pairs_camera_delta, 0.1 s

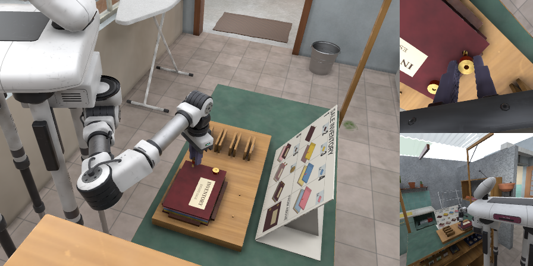R -15 84 1157, -6 76 65, -58 -55 60, 21. Camera 916, 6 -76 -65

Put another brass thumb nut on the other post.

position x=-7 y=+5 z=+0 rotation rx=+0.1 ry=-1.9 rz=-1.6 grip=-5
